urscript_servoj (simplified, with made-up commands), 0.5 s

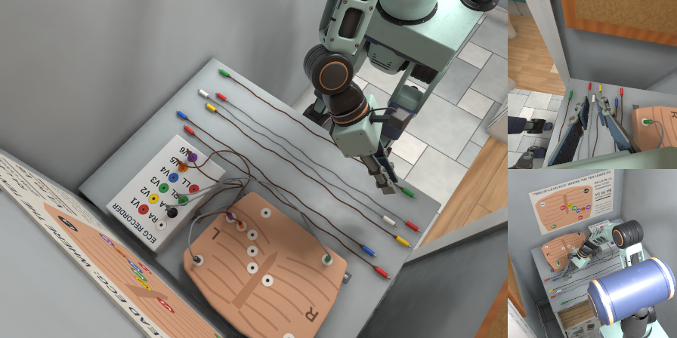R joints 9 27 14 117 50 47 32, 457 200 154, 0 64 -77, 92 30 26, 18. Torso joints 394. Base. Camera 800 171 828, -28 -28 -92, -61 79 -5
servoj([0.1535, 0.4633, 0.2375, 2.0409, 0.8725, 0.8162, 0.5532])
rq_move(222)
set_torso([0.394])
set_base([0.000, 0.000, 0.0000])

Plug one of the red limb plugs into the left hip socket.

servoj([0.2389, 0.7608, 0.3206, 2.0751, 1.1967, 0.7401, 0.4151])
